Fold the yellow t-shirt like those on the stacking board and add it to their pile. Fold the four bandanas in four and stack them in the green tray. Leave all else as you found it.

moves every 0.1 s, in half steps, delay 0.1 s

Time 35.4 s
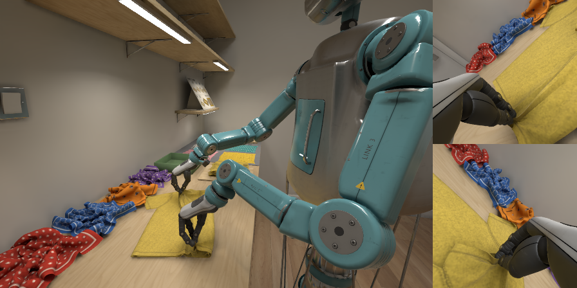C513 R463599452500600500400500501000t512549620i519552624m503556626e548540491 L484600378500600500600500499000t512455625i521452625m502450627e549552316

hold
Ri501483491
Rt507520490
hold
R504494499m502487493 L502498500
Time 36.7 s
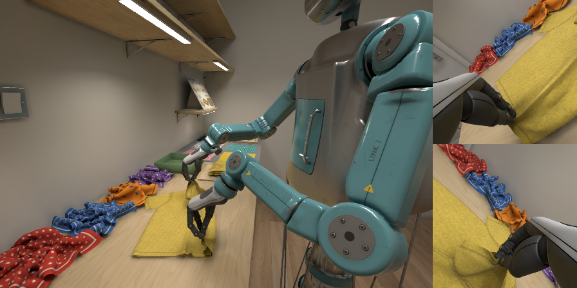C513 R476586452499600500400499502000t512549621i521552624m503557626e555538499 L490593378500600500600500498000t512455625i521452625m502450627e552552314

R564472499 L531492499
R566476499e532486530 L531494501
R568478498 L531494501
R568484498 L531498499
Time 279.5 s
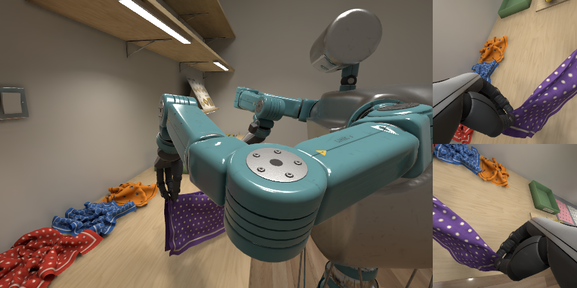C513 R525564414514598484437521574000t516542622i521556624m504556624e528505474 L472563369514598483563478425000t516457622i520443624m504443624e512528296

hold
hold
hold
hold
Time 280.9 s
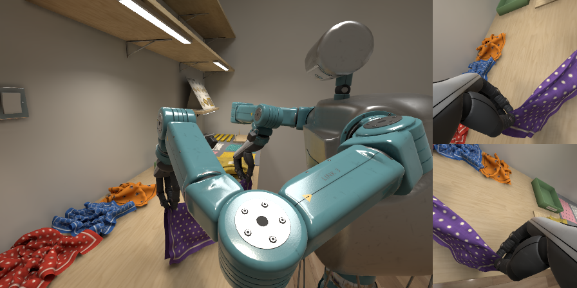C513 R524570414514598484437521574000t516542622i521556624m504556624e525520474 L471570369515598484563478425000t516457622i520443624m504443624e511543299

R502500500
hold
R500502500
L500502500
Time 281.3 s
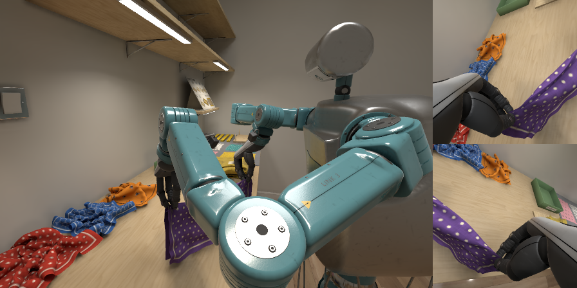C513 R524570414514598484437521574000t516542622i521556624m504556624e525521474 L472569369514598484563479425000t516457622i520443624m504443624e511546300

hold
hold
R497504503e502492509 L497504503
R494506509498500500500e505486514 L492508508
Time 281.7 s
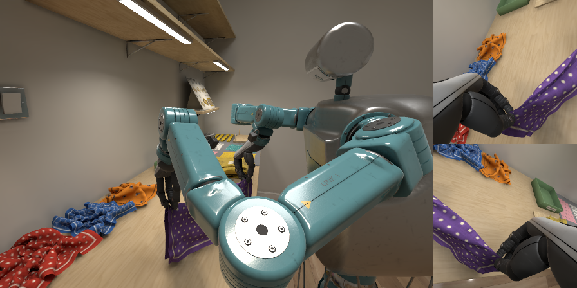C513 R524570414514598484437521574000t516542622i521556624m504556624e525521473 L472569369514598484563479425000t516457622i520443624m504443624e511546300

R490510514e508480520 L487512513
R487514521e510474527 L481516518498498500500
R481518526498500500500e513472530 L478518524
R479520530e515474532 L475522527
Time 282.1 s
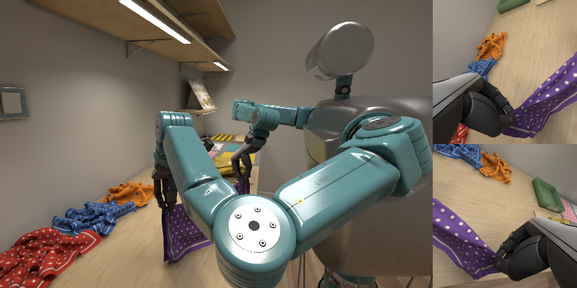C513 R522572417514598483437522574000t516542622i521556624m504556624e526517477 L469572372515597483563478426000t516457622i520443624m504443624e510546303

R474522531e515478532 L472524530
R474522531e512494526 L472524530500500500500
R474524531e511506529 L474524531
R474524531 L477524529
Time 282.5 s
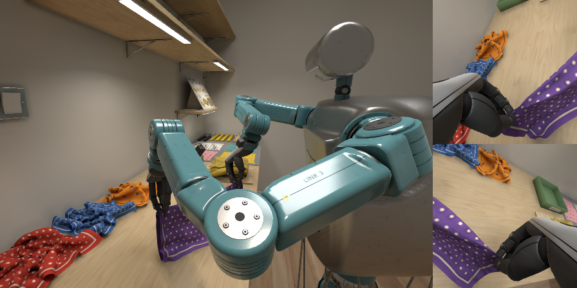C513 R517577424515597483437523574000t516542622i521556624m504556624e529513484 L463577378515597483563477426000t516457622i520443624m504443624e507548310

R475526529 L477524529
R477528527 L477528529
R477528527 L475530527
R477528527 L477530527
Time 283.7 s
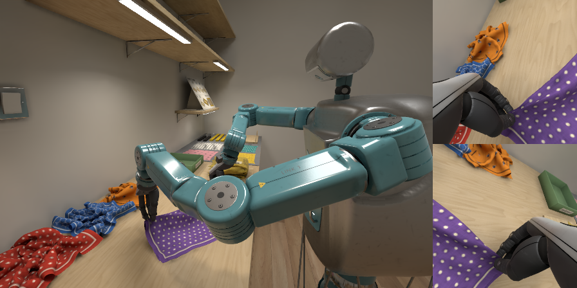C513 R503594440515597482437523574000t516542622i521556624m504556624e535523496 L449595394515597483563477426000t516457622i520443624m504443624e504551332

R479532526500500500500 L479532526
R480532524 L480532524500500500500
R480528522498500500500 L480528522
R485524519 L483524519
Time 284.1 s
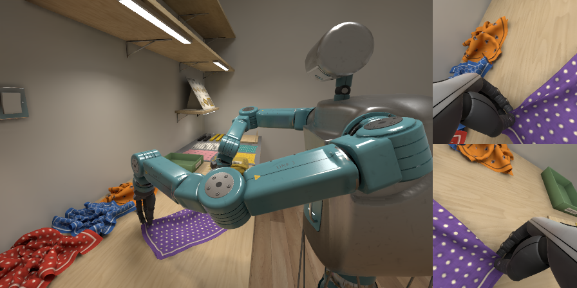C513 R498602446515597481437524574000t516542622i521556624m504556624e537527499 L444602400516597482563476426000t516457622i520443624m504443624e504550341

R489518514500500500500 L489518514
R492514508 L494512509
L497506505
L498502501
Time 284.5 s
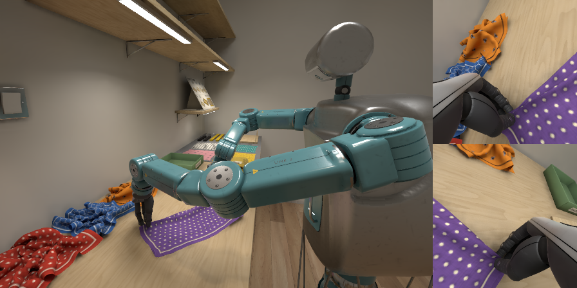C513 R496606449516597481438525574000t516542622i521556624m504556624e538529500 L442606403516597482563476426000t516457622i520443624m504443624e504549348

hold
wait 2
R500500502 L500500502
R497500503i500495498 L497500503
R495498505t500503499i500497499m500499500 L495498505t500498500i500504499m501500500
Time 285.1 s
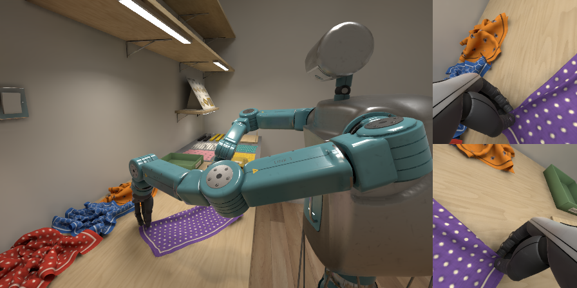C513 R496606449516597481438524574000t516542622i521556624m504556624e538529500 L442606403516597482563476426000t516457622i520443624m504443624e504549349

R495498505t499496501i500502501m500503501 L495498505t499506502i501499501m500497501
R497496505t499490502i500506501m500506501 L497496505t499511502i501495501m500494501
R497496505m500504501 L497496505t499511502m500495501
R497496505t500490501i500508500m500506500 L497496505t499510501i500493500m500494500
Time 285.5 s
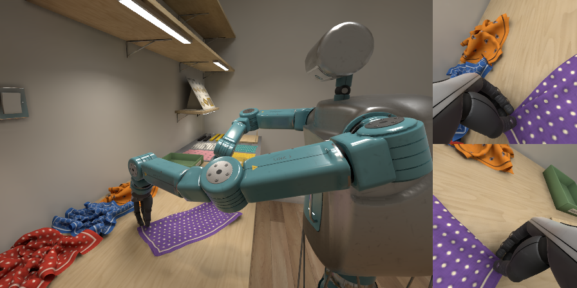C513 R495605450516597481437524574009t515536624i521559625m504560625e538529500 L441605404516597482563476426009t515464624i521440625m504440625e504548351

R497496505t500496500i500502500m500502500 L495496503t500504500i500497500m500498500
R495494503t500494500i500506500m500506500 L495494503t500506500i500494500m500495500
R495494503 L497492505
R497496503
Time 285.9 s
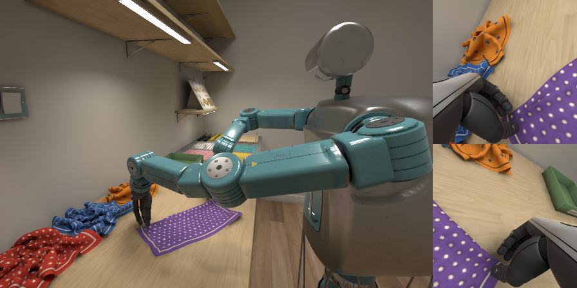C513 R494604451516597481438524574022t515529624i521565625m504565625e538528501 L440604405516597482563476426022t515472624i521434625m504435625e504546354

R500498502t500498500
Lm500499500
hold
hold
R500492500t500495500i500505500m500505500 L500492500t500505500i500496500m500495500
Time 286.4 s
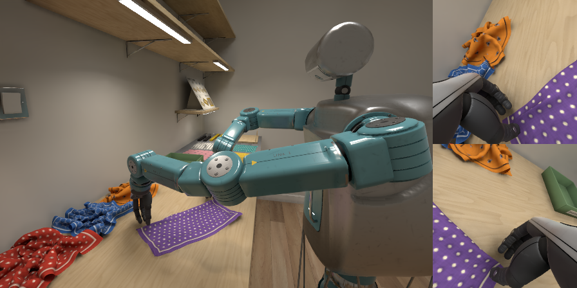C513 R493603451516597481438524574027t515526624i521568625m504568625e539528501 L440604406516597482563476426027t515474624i521432625m504432625e504545354

R500482500 L500482500
R500466500 L502466499
R500456500500498500500 L504456499t500502500i500498500m500498500
R500452500500490502500t500493500i500506500m500506500 L509452496500492500500t500507500i500493500m500493500
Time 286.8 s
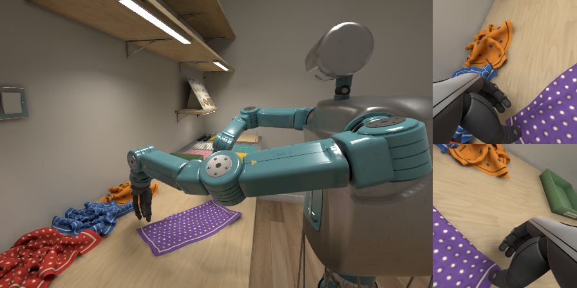C513 R493599451515597481437524574036t515522624i521573625m504572625e539526501 L440599406516597482563476426036t515479624i521428625m504427625e504545353

R498456500500482502500t500492500i500508500m500508500 L518454492502486500500t500508500i500492500m500492500
R495462497499474504500 L530462485504478501500
R491468494499468506500i500503500 L539470476506474501500
R489474495499464506500e513478513 L550476471506474501500
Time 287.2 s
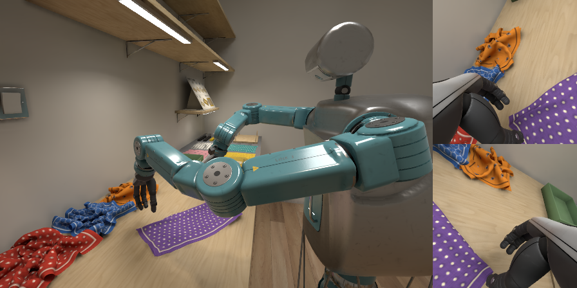C513 R493590451516597483427523564051t515514624i521580625m504580625e541522504 L445590403517598486572478434051t515486624i521421625m504420625e502546344

R487478495499466506500e512482511 L557476468506474501500
R485480492499466506500 L559478467506474501500e510518431
R484482490499468504500 L561482467504476499500
R482486490499468504500 L563486468504476499500
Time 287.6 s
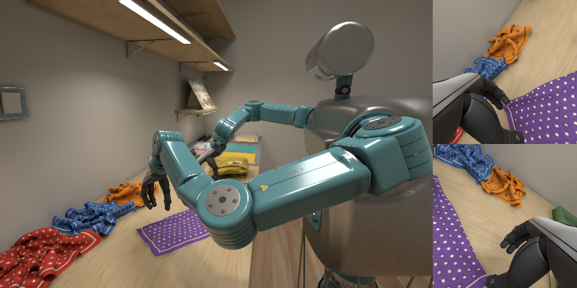C513 R490585449516598486412520543052t515514624i521580625m504580625e543519506 L456585397517598493583482448052t515486624i521420625m504419625e504551329

R482486490499468506500 L561486467506474501500
R482486488499468506500 L561486467506474501500
R483488486499466506500 L558488471504474499500
R485490486499466506500 L551490475504474499500
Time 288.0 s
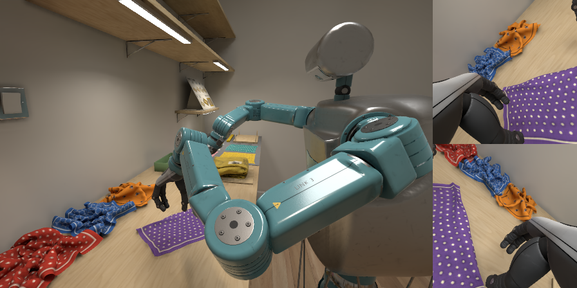C513 R486582447515598489404517522052t515514624i521580625m504580625e544518507 L469582390516599500592485463052t515486624i521420625m504419625e508555317

R487492487499466506500 L543492483504472501500
R487494485497466503500e499496498 L535494492504472501500
R487494485498464501500 L527494498504470499500
R488494483496464499500 L526494504505470497500
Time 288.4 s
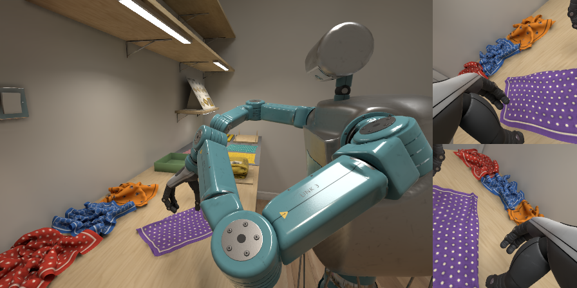C513 R483581444515599492401514497052t515514624i521580625m504580625e544518507 L478581387515599507597487482052t515486624i521420625m504419625e511558314

R488496481497464497500 L527494508502470499500e492494515
R486496480497464497500 L530496511502470499500e487484513
R486494480497464497500 L530496513502470499500e486482517
R488496481497466497500 L531496518504470499500e486484525
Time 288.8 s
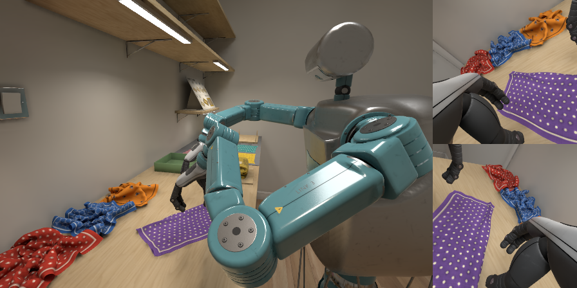C513 R481580440518598493405516474052t515514624i521580625m504580625e543518506 L483580389514598512599486501052t515486624i521420625m504419625e510557316

R489496479499466498500 L531496524504470499500e484482531
R489498477499464498500 L531496526502470499500e481476535
R487498476497464497500 L530496528502470499500e475458535
R487498476497464497500 L530498530504468499500e473444535
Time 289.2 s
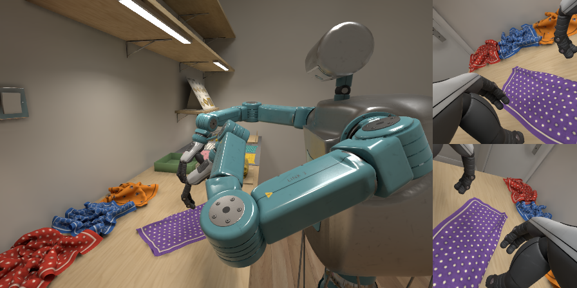C513 R478579436522598497416517448052t515514624i521580625m504580625e539520502 L490579394511598518596485525052t515486624i521420625m504419625e506554322

R487498476497464497500 L529498532504468499500e474442539
R489498477498468500500 L526498529504472499500e482450541
R492500482498474500500 L523500526502478499500e487462538
R495500486498482500500 L516500520502484499500e493474529
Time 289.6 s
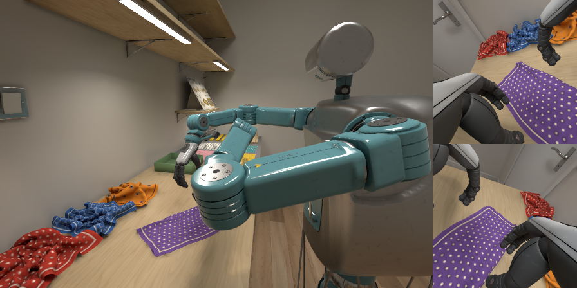C513 R476579431523597501432517429052t515514624i521580625m504580625e535523496 L495579401507597522588484544052t515486624i521420625m504419625e501543330

R496500491500488500500 L511500515502488499500e495484521
R497500495500494500500
hold
hold
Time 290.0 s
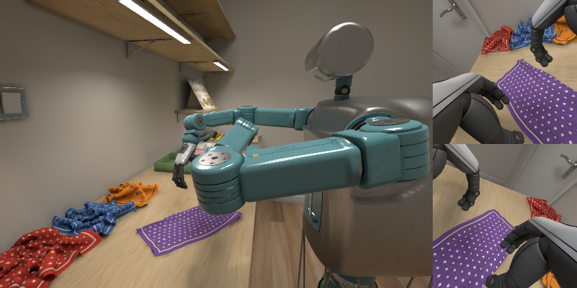C513 R475579429524597502437517424052t515514624i521580625m504580625e533524493 L497579403506597524585483550052t515486624i521420625m504419625e500539335

hold
R499504498t500497500i500502500m500502500 L496504501t500502500i500498500m500498500
R495510495498500501500 L489510502498500501500e498486500
R491518494497502503500 L484518500497502505500e496476499
R490524491495504505500 L478522499496502507500e497472497
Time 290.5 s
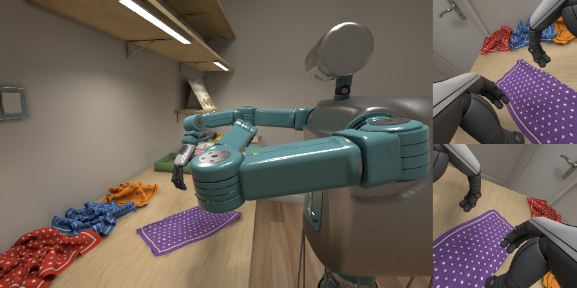C513 R475580428523597501437516424055t515512624i521582625m504582625e533525493 L496580403505597523585484550055t515488624i521419625m504418625e500538335

R486532489492504506500 L473530500496502507500e496474499
R486536489492504508500 L471536501496502509500e497478505
R486542490492504508500 L471542501493502511500e498484510
R488544491490504508500 L475544500493502511500e499498512
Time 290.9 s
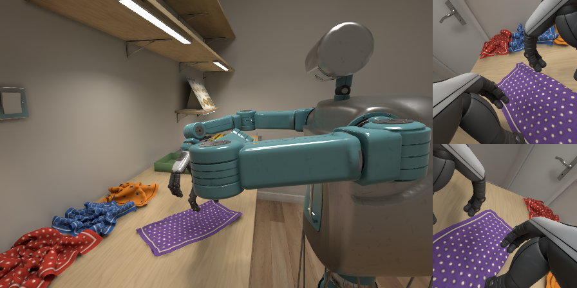C513 R472587426518598495434509425056t515511624i521582625m504582625e533529492 L490587403499598519587491549056t515488624i521418625m504418625e499533335

R492546492490504508500 L482546500495502511500e501512513
R493550494492506508500 L485550501495502511500
R497550497492504506500 L491550502496502509500
R500550500495502505500 L498550500496500507500
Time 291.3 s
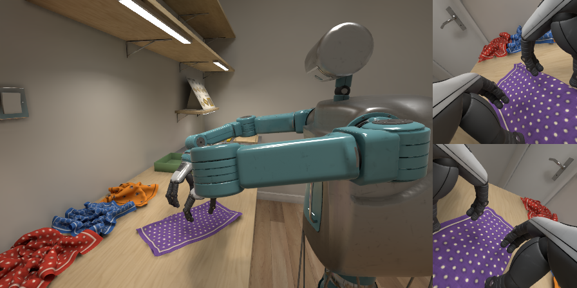C513 R470597424513598488432500427056t515511624i521582625m504582625e534536492 L486597403492598515588500548056t515488624i521418625m504418625e499534338

R500546500 L500544500
R500540500 L500538500
R500528500 L500528500
R500518500 L500520500
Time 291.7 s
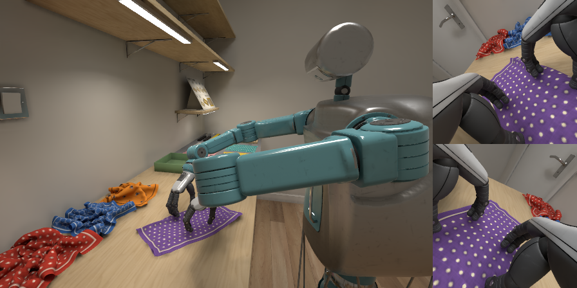C513 R470606424511598487431498427056t515511624i521582625m504582625e535542492 L486606403490598514588502548056t515488624i521418625m504418625e500540340

R500508500
R500504500
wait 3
L500502500
R500502500 L500504500
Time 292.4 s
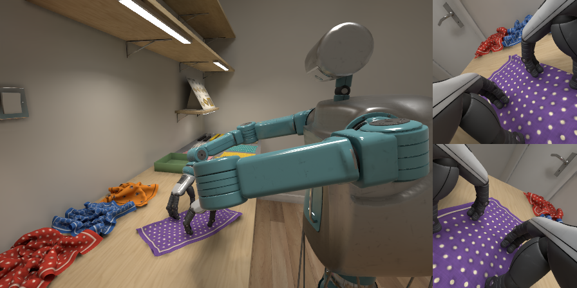C513 R470607424511598487431498427056t515511624i521582625m504582625e535544491 L486607403490598514588502548056t515488624i521418625m504418625e501541340

R500506500 L500506500
R500508498 L500506500
L500506500t501501500
R502508500
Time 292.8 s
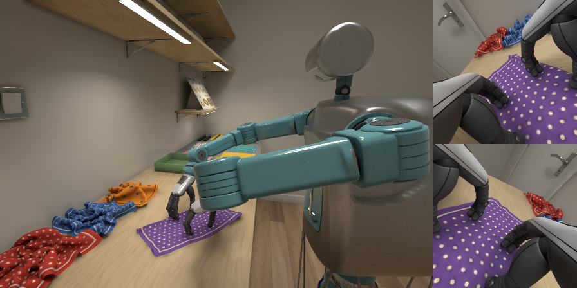C513 R470608424511599487431498427056t515511624i521582625m504582625e535544491 L486608403489598514588503548056t515488624i521418625m504417625e501542340

R502508500t501504500i500498500m500500501 Lt501497500i500501500
Rt501509500i500495500m500498500 Lt501492500i500505500m500502500
Rt501514499i500492500m500496500 Lt501487499i499508500m500504500
Rt501514498i500492499m500495499 Lt501486499i499509500m500505500
Rt500512498i500492499m500494499 L500506500t500488498i500507499m500506499
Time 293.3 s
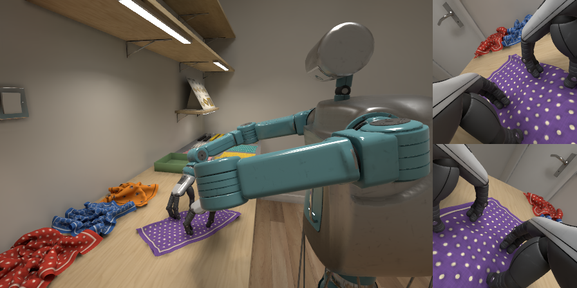C513 R470608424511599486431497427043t516520624i521576625m504580625e535544491 L486608403489598514588502548044t516481624i521424625m504419625e501542340

R502506500t500506499m500494500 Li500505499m500507499
Rt500505500i500495500m500494501 Lt500494499i500505499m500507500
R502506500t500502500 Lt500498500i500503500
Rt500500501i500499501m500496501 Lt500500501i500501501
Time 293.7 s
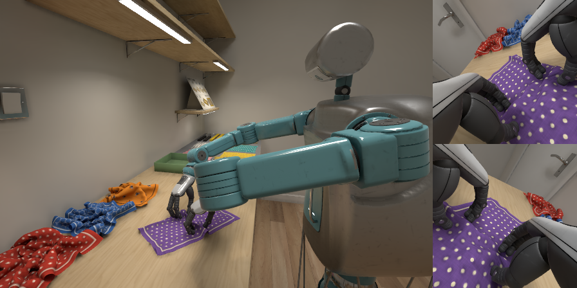C513 R470608424511598486431497427028t516529623i521569624m504574624e535544491 L486608403489598514588503548028t516471622i521431624m504425624e501542340

L501506502t500502502
Rt499498501 Lt500502501m500502500
Rt499496501i500501500 L502506500m500502501
Rt499497501i500499500m500501501 Lt500498499i500503499m500504500
Rt499496501i500501500m500498501 Li500504499
R501510502t500500501i500498500m500496501 Lt500494499i500505499m500504500
Rt500501500 Lt500493499i500505499m500504500
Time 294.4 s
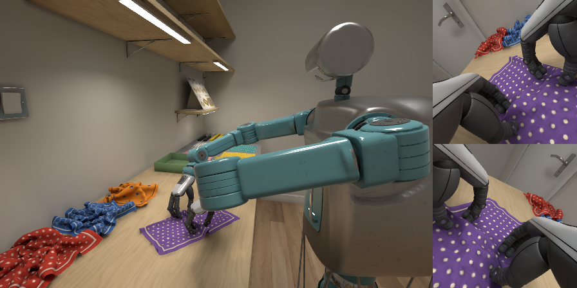C513 R470608424510599486431497427029t515526624i521569625m504571625e535544491 L486608403489598514588503548023t516470623i521434624m505430624e501542340

R503508503t500503500m500501500 Lt500493499i500504499
Rt500509498i500495499m500499500 Lt500495499i500504499m500504500
Rt501513497i500492498m500497499 L502508500t500496499i500503500
Rt501512497 Li500503500m500503500
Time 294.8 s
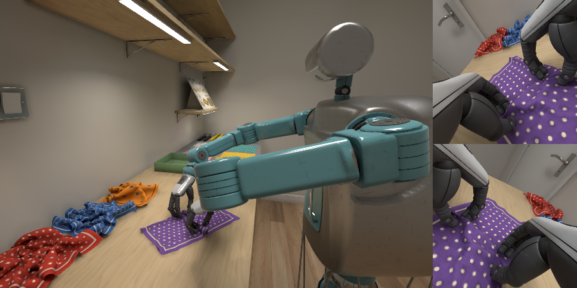C513 R470608424511599486431497427022t516531624i521565625m504569625e535544491 L486608403489598514588503548011t516462622i521439623m505434624e501542340

Ri499495499 L502506500t500497499m499503500
Rt500505499i499497500m500497500 Li500502500
Rm500497500 Lt500498500i500502500m500502501
R500508502t499503499i500497499m500497500 Lt500498500m500502501
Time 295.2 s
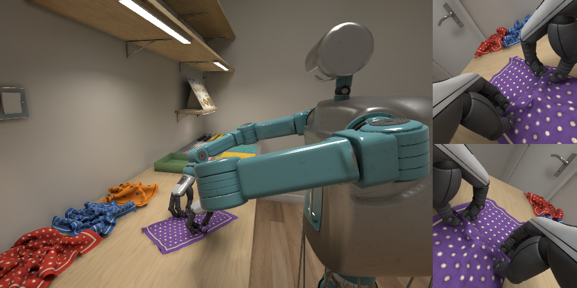C513 R470608424511598486431497427009t517539622i521559624m504566624e535544491 L485608403489598514588503548007t516460621i521441623m504436623e501542340

Rt500503499i500497499m500497500 L502508500i500502500
Rt500503499 Lt500497499i500503499m500503500
L502508500t500496499
R501508502m500498500 Li500503499
Rt500503499 L502506500
Lm500502500
Ri500497499
Lt500496499i500503499
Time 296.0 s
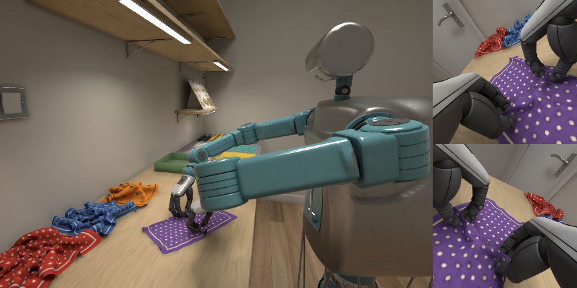C513 R470608424511598486431497427004t517541621i521557623m505563623e535544491 L486608403489598514588503548003t516459622i521443624m504439623e501542340

hold
Li500504499
Lm500502500
R501502502 L502500499
R501494502 L502492499500500498500t500496499
R502482500 L500480498500500498500t500495499
R500468500500502498500t500504499m500499500 L500468498t499499500i500501500m500500501
R500456500 L500458498500500498500t499502501i500500501m500499501
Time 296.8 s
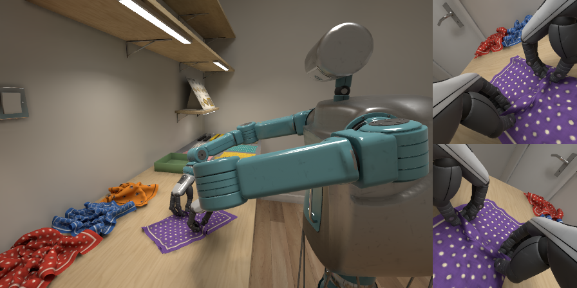C513 R470607424511598487431498427003t516541621i521557623m505562624e535543492 L486606403490598514588502548001t517458622i521443624m504441623e501541340

R500450502500500498500m500499500 L500452498501500496500
R500448502 L500448500i500501500e494468490
R500448502501500496500i500497499m500499500 L500448500502502499500t499500500m500501500e496464493
R500448502500506498500 L498448500500506498500t500499500
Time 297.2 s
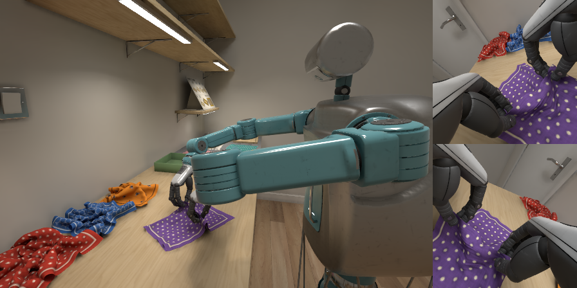C513 R470597424512598487431499428002t516542621i521557623m505561624e535538493 L486597403492599515588500548003t516460623i521443625m504440624e500536338

R499450504500510498500 L497450497500510498500i500501500
R499450504500514500500t500504499i500496499 L495450497500512500500t500498499i500502499m500501500
R499460504500512500500m500499500e502468511 L493460496500512500500t499501502i500502501m500503501
R501478502 L496478499i500502501
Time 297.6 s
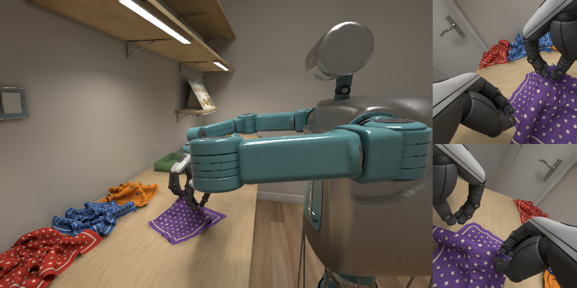C513 R470586425512598487426500432002t516542621i521557623m505561624e535532495 L486586403493598516591499542001t516459623i521445624m504441624e499530335

Ri500496499 Lt500501502m500503501
Lt500497500i500504500m500505500
R500500500m500499500 Lm500505500
Rt500505499i500495499 Li500501500m500501500
